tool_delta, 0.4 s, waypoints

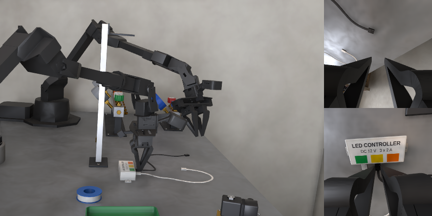R -28 339 922, 4 100 1, -16 0 99, 9. L 137 285 1105, 29 88 -38, 72 6 69, 24. Camera 361, 2 19 98, 100 -8 0

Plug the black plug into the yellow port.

R503500500501500499491 L500499499500500501500
